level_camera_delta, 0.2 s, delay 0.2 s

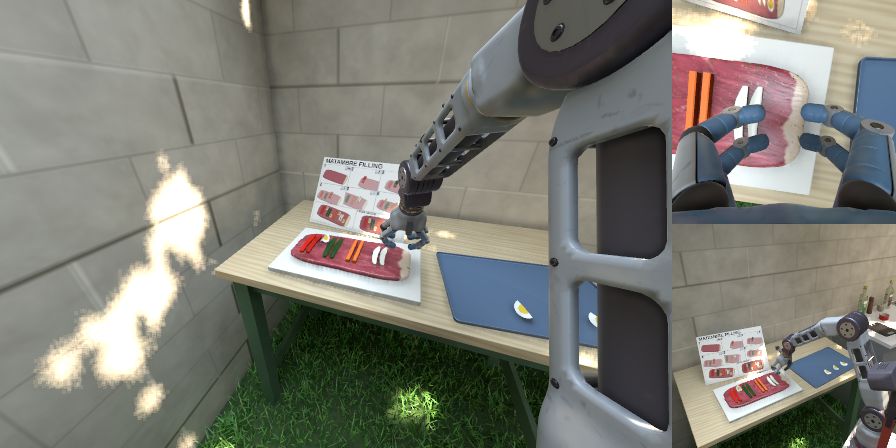R 199 365 583, 6 93 37, 99 0 -16, 34, tips 18 -26 131, 18 25 130, -18 25 131, -18 -25 131. Base. Camera 460, 0 46 89, 100 0 0

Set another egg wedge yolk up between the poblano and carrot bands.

R589500448498492499501t500500500i500500500m500500500r500500500 B500500500
